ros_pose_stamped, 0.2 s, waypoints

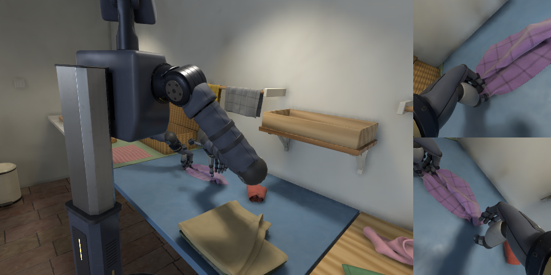R 428 -150 83, 4 0 -100, 100 6 3, 37, tips 15 21 124, 21 72 126, 4 73 125, -12 73 121, -28 75 109. L 516 87 16, 2 0 -100, -97 26 -2, 9, tips 14 -31 125, 21 -56 126, 4 -55 125, -12 -55 122, -28 -58 109. Base. Camera -486 -649 556, 82 50 -27, 53 -84 5
right_pose: {position: {x: 0.4281, y: -0.1500, z: 0.0834}, orientation: {x: 0.684, y: 0.730, z: 0.011, w: 0.014}}
right_gripper: {position: 0.0370}
right_thumb: {thumb_x: 0.0147, thumb_y: 0.0206, thumb_z: 0.1243}
right_index: {index_x: 0.0211, index_y: 0.0723, index_z: 0.1258}
right_middle: {middle_x: 0.0040, middle_y: 0.0729, middle_z: 0.1253}
right_ring: {ring_x: -0.0121, ring_y: 0.0733, ring_z: 0.1213}
right_little: {little_x: -0.0278, little_y: 0.0753, little_z: 0.1090}
left_pose: {position: {x: 0.5157, y: 0.0873, z: 0.0158}, orientation: {x: -0.609, y: 0.793, z: -0.008, w: 0.009}}
left_gripper: {position: 0.0093}
left_thumb: {thumb_x: 0.0144, thumb_y: -0.0312, thumb_z: 0.1248}
left_index: {index_x: 0.0212, index_y: -0.0557, index_z: 0.1256}
left_middle: {middle_x: 0.0041, middle_y: -0.0553, middle_z: 0.1255}
left_ring: {ring_x: -0.0123, ring_y: -0.0554, ring_z: 0.1217}
left_little: {little_x: -0.0278, little_y: -0.0578, little_z: 0.1094}
base: {forward: 0.0000, left: 0.0000, turn_left: 0.000}

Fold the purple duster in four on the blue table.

right_pose: {position: {x: 0.4289, y: -0.1497, z: 0.0832}, orientation: {x: 0.684, y: 0.730, z: 0.010, w: 0.014}}
right_gripper: {position: 0.0371}
right_thumb: {thumb_x: 0.0148, thumb_y: 0.0204, thumb_z: 0.1243}
right_index: {index_x: 0.0209, index_y: 0.0718, index_z: 0.1254}
right_middle: {middle_x: 0.0041, middle_y: 0.0734, middle_z: 0.1253}
right_little: {little_x: -0.0278, little_y: 0.0754, little_z: 0.1089}
left_pose: {position: {x: 0.5158, y: 0.0883, z: 0.0114}, orientation: {x: -0.609, y: 0.793, z: -0.009, w: 0.009}}
left_gripper: {position: 0.0000}
left_thumb: {thumb_x: 0.0154, thumb_y: -0.0382, thumb_z: 0.1248}
left_index: {index_x: 0.0212, index_y: -0.0498, index_z: 0.1256}
left_middle: {middle_x: 0.0041, middle_y: -0.0503, middle_z: 0.1255}
left_ring: {ring_x: -0.0123, ring_y: -0.0504, ring_z: 0.1217}
left_little: {little_x: -0.0278, little_y: -0.0517, little_z: 0.1094}
base: {forward: 0.0001, left: 0.0000, turn_left: 0.000}
